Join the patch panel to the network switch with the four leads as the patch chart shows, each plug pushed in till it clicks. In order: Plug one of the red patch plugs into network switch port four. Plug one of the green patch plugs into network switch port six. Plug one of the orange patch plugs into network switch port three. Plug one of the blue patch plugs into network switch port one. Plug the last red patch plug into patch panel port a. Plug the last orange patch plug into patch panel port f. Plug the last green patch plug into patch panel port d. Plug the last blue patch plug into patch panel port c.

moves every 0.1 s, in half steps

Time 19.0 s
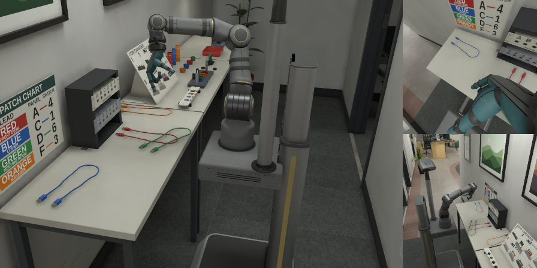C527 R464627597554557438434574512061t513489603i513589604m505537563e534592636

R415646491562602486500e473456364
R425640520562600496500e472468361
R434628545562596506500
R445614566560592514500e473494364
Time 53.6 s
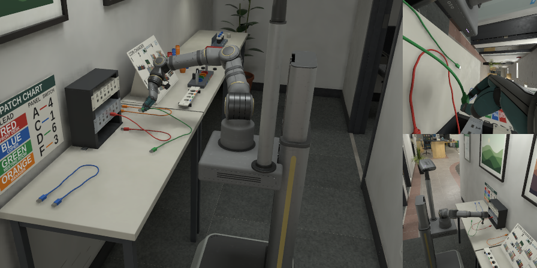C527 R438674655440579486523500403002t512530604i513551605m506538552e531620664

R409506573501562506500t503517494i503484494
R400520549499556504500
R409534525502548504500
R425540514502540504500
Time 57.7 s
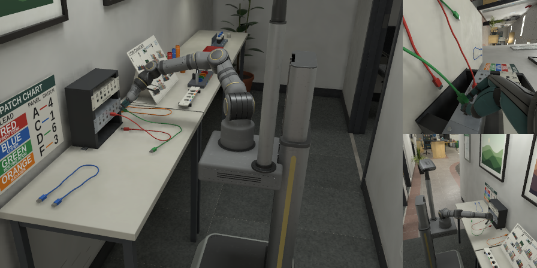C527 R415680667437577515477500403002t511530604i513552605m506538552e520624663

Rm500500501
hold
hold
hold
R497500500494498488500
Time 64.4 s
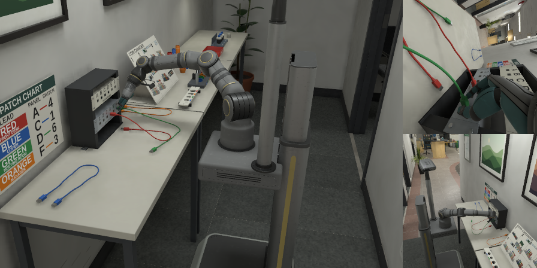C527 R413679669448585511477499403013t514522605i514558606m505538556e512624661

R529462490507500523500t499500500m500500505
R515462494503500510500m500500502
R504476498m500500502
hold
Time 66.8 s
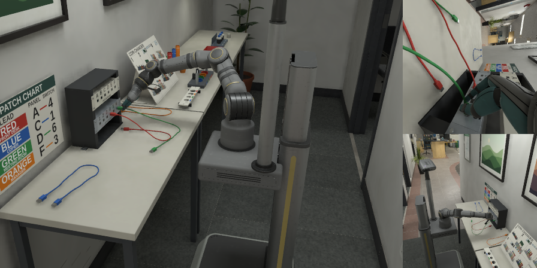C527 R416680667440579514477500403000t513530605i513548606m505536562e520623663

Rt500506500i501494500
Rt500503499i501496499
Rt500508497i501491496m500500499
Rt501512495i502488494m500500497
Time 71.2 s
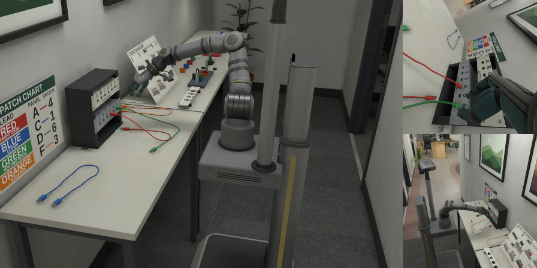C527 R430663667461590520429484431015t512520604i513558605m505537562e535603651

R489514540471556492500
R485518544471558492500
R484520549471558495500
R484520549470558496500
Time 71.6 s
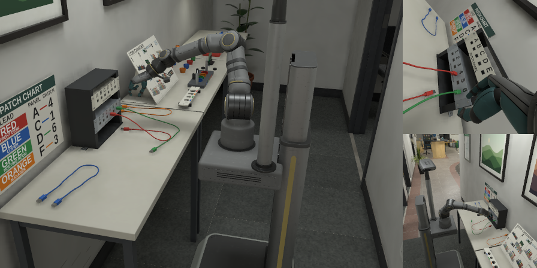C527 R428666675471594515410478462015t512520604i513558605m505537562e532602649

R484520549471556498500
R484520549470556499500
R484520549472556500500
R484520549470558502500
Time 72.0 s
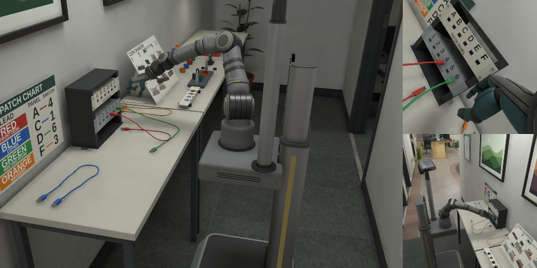C527 R425669683475596507403475497015t512520604i513558605m505537562e527602649

R484520549472558503500
R484522549471558505500
R484520549472556506500
R487522548471556508500
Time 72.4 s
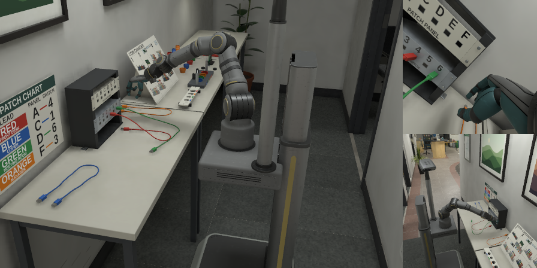C527 R423673691473596499409475533015t512520604i513558605m505537562e522603648

R487520548473556509500
R488522547471558510500
R487522548473558512500
R487522548474558513500
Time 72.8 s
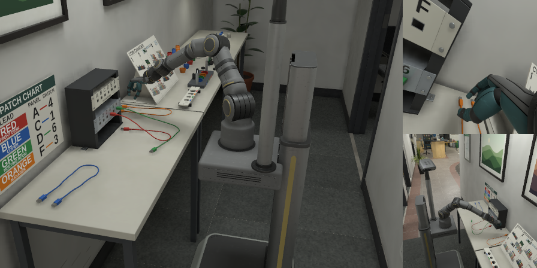C527 R421677699466594493427478565015t512520604i513558605m505537562e515604647

R488522547476558514500
R487522546475556516500
R488524544476556517500
R489524543476556517500
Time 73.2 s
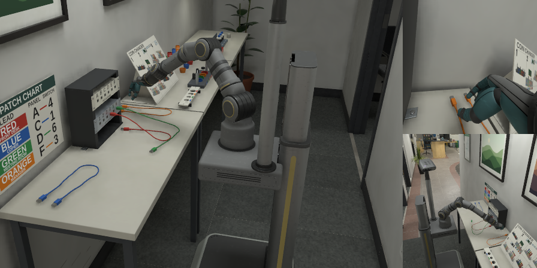C527 R418681706455589492454484587015t512520604i513558605m505537562e507606644

R489528537478558518500
R491532531479558519500
R490536523480558522500
R492540517480556522500
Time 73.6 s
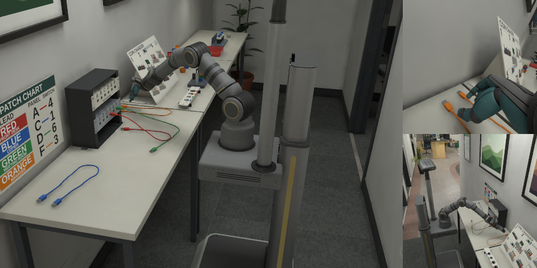C527 R416686712443582498487493599015t512520604i513559605m505537562e496611638

R493540509484552520500
R493536505489542517500
R494522501494528511500
hold
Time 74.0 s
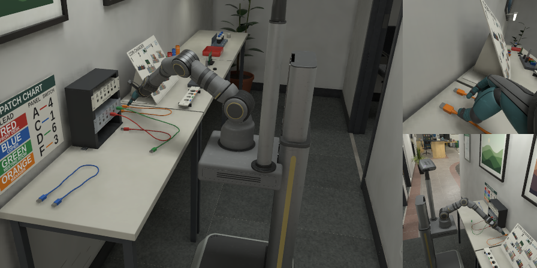C527 R415691713436577506510500600015t512520604i513559605m505537562e486617630

R500502500
hold
hold
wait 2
R479514501500498500500
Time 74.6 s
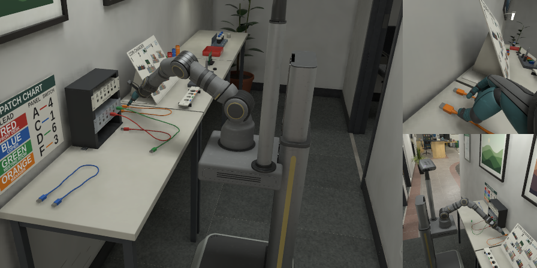C527 R415691713436576507511500599015t512520604i513559605m505537562e484618629

R460528502500494500500
R448540502
R452544503500494500500
R463542501
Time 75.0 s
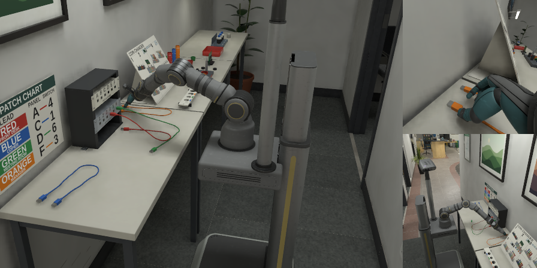C527 R408697713436577505508500600015t512520604i513559605m505537562e480627628

R473538502
R484524500
R493512499
hold
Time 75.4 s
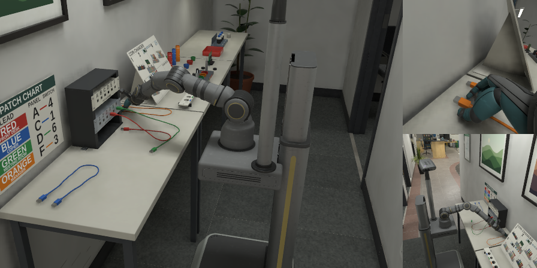C527 R404702713436577504507500600014t513520604i513559605m505537562e478633629

hold
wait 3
Rt500505500i500496500
hold
Ri500495500
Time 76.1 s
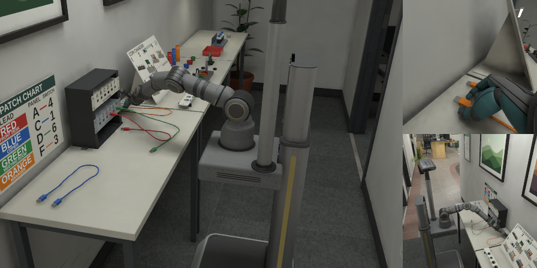C527 R404702713436576505507500600010t513524604i513556605m505537562e478633629

Rt499504500i500495500
Rt499504500i500495500
Rt499504500i500495500
R500502500t499504500i500494500
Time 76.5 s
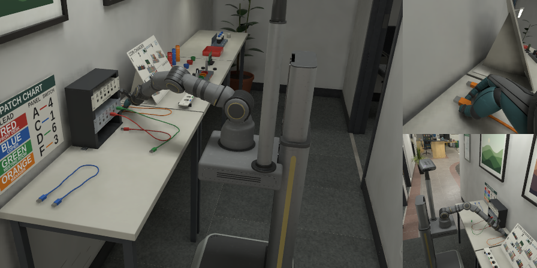C527 R404702713436576505507500600004t513527605i513552606m505537562e478633629

Rt499501500i500497500
Rt500506498i501493498
Rt501513496i502488495m500500497
Rt501517493i503484493
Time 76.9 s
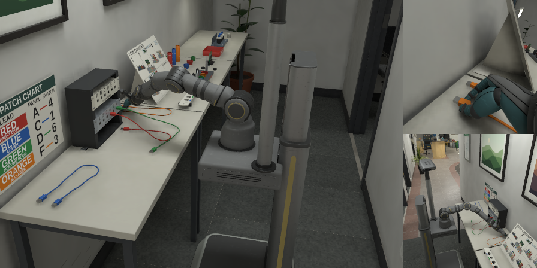C527 R404702713436576505507500600002t513528605i513550605m505537561e478633629

hold
Rt501517494i503484494m500500497
hold
Rm500500497
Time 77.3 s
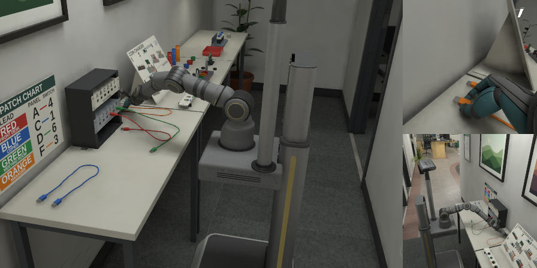C527 R404702713436576504507500600002t514529604i514550605m505537557e478633629

hold
Rm500500497
hold
hold
Rm500501498
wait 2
R517476498t501519493i502481492
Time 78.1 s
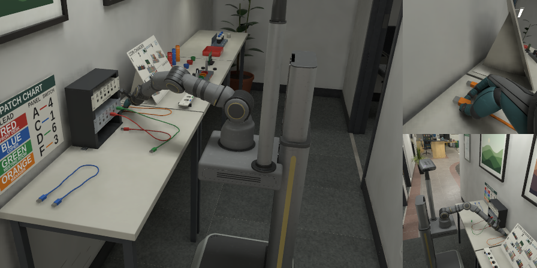C527 R404702713436576504507500600002t514529604i514550606m505538553e478633629

R541452494500502500500t502520492
R580438486500504500500t502517494i500483493
R608440476t505514495i496485493
R624444466500504500500t507516494i497483492
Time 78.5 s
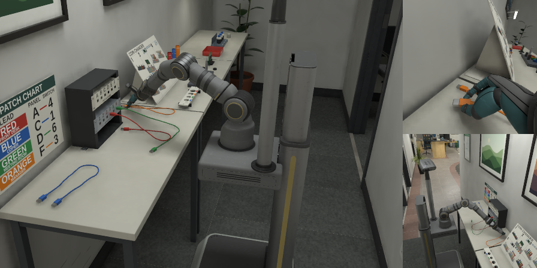C527 R415694712436576506510500600002t510530604i515550606m505538553e487617632

R623442452t507519493i502481492
R606444428501502498500t505520492i504481492
R581450404501504498500
R546458381t501520492
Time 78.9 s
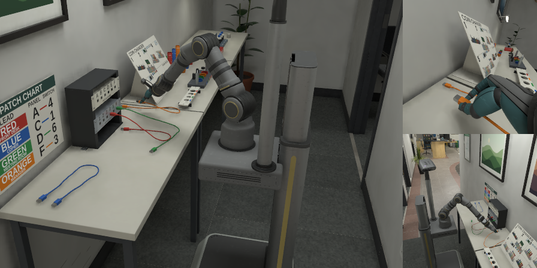C527 R433684701436576508511499599002t516529604i513550605m505538553e505599631

R516466367498506499500
R495472361
R488474358498506499500
R486476356
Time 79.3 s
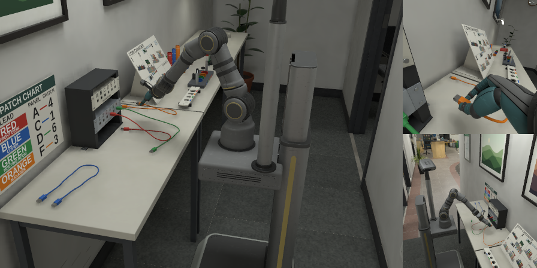C527 R435679678436576510514499599002t516529604i513550605m505538553e511591618

R485474358498506499500
R483474357
R481474360498506499500t500519492i504480491
R467480367
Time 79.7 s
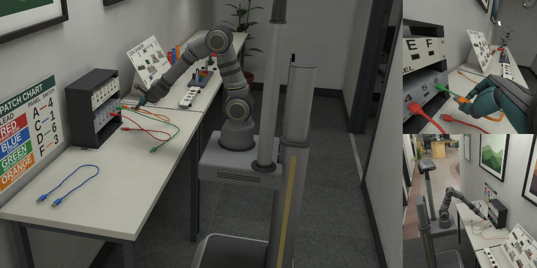C527 R432674654437577511517499599002t516529604i513550605m505538553e516588610

R450488386500506500500
R425504430t499517494i503483493
R409520474500504500500t498510497i502489496
R411534506t498508498i502491497
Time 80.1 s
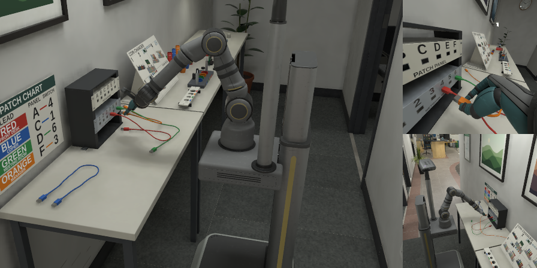C527 R422674640437577513520499598002t514529604i513550605m505538553e509591608

R428540514500502500500t499511496i502489496
R456530514t501514495i502487495
Rt502516494i502485494
R493502505499500502500t502509497i501491497
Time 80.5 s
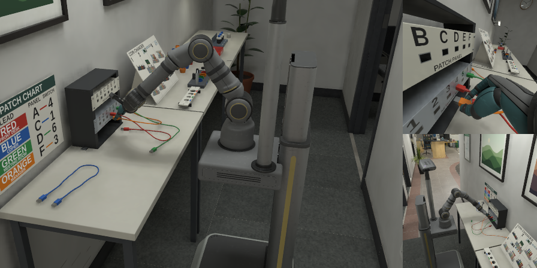C527 R412680642438577514521499598002t512529604i513550605m505538553e499597609

R499498502
hold
R500500500t502510497
hold
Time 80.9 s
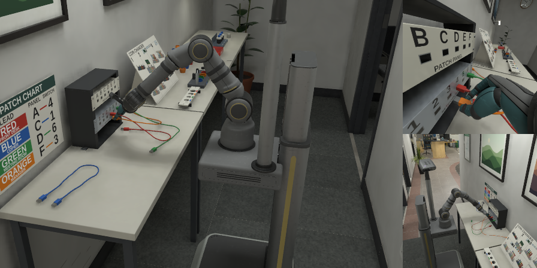C527 R412679642437577514521500598003t513528604i513550605m505538553e499597609

hold
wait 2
R500498503
hold
hold
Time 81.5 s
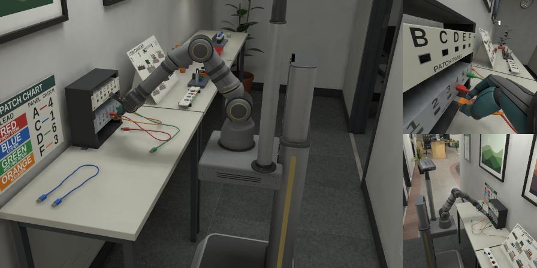C527 R412679642437577513521500598003t513528604i513550605m505538553e499597609

hold
R493500505
R485502509
R480502509
R481500508
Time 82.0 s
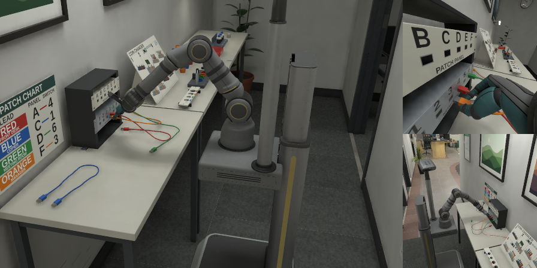C527 R410680643437577514521500598003t513528604i513550605m505538553e498598609

R482500506
R483498505
hold
hold
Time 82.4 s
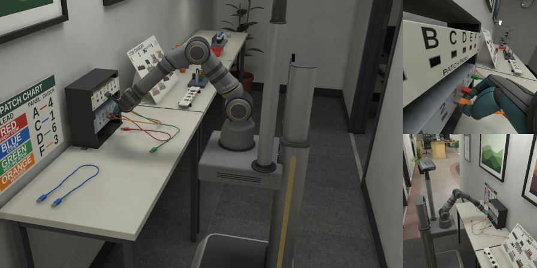C527 R408680643437577513521500598003t512528604i513550605m505538553e497599610

Rt504512496i502489496
Rt504514496i502487495
Rt504516495i502485494
Rt504517494i503483493
Rt505519492i504481492
Rt505520492i504480492
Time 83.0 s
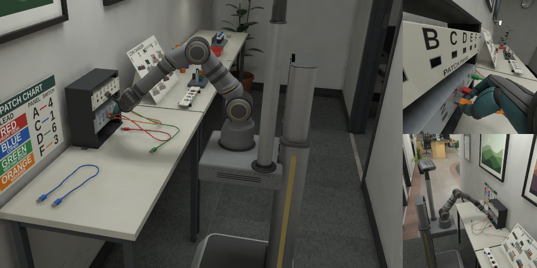C527 R408679643437577513521500598002t512529604i513550605m505538553e497599610

hold
hold
R494500501t506523490i505477489
R488500498t506529486i506471485
R487502497t507530485i507471484
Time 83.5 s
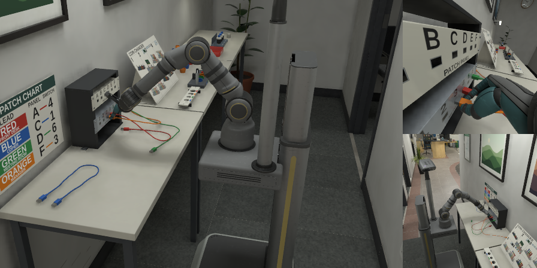C527 R407679643437577514521500598001t512530604i513550605m505538553e496599610

R484502498
R484502498i506470483
R484502498
R481504498
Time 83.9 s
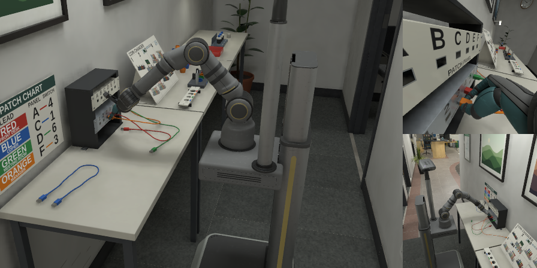C527 R406680643437577514521499598001t512530604i513550605m505538553e495600610

R480504499
R477502500
R477502500t505529485
hold
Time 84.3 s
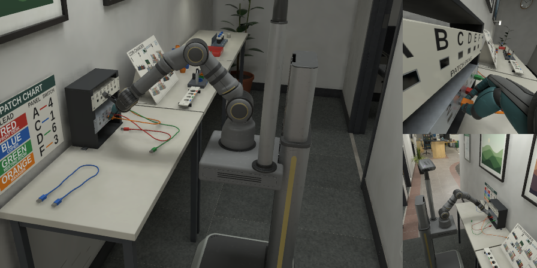C527 R405679643438577514521500598000t510531603i513551606m505538553e494601610

R480504499
R483504499
hold
hold
R493502499t507521491i505475489
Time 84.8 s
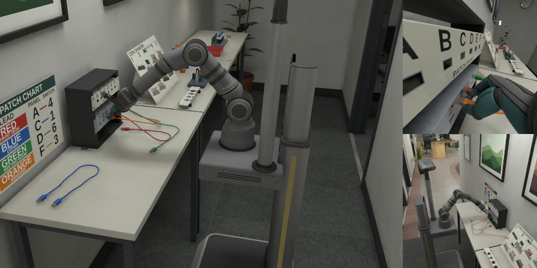C527 R405679643438577514522500598000t508532603i513551606m505538553e494601610

R499502502t502507498i501491498
R500500503t500499500i500501500
R502502501t500499500
R511502499t500498500i500501500
